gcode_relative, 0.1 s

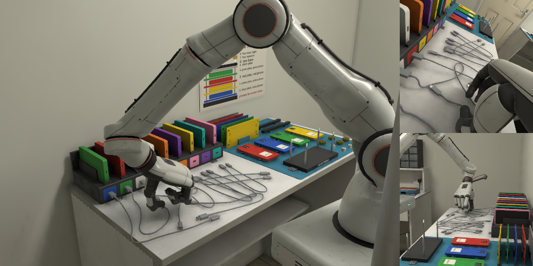R 525 252 13, 14 -1 -99, -4 -100 0, 8, tips 24 45 154, 25 89 156, 9 61 105, -14 57 93, -30 56 85. Base. Camera -317 684 572, 79 -51 -34, -55 -84 -2

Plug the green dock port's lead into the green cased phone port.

G91 G1 X11.8 Y2.0 Z1.7 A-0.8 B1.0 C-0.7 S8.3
